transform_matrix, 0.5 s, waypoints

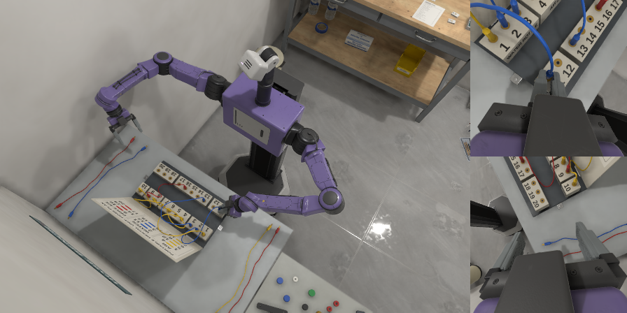R 475 -448 1091, 13 51 -85, 97 -26 0, 93. L 469 85 923, 32 -56 -76, -87 -49 0, 11. Base. Camera 829 405 2477, -36 -25 -90, -59 81 1
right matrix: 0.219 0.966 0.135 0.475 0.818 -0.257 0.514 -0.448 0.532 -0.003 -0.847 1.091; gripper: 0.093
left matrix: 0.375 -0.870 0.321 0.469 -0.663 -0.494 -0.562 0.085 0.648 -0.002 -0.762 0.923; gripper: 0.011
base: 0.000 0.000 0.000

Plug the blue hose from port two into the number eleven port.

right matrix: 0.219 0.966 0.135 0.475 0.818 -0.257 0.515 -0.448 0.532 -0.003 -0.847 1.091
left matrix: 0.372 -0.870 0.324 0.469 -0.662 -0.493 -0.564 0.085 0.651 -0.005 -0.759 0.914; gripper: 0.000
